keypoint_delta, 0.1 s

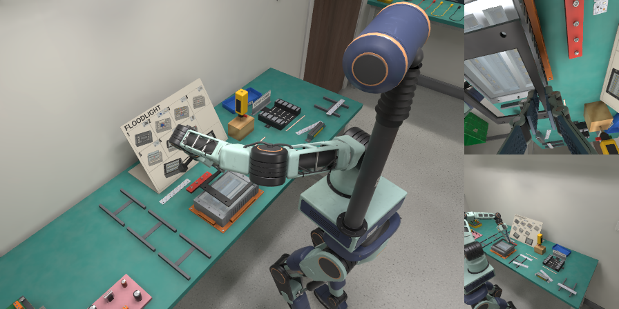R -59 997 978, 38 85 37, -76 6 64, 13. Base. Camera 1112, -1 69 72, 100 1 0

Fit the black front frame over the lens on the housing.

R482510479490503507510501489 B500500500
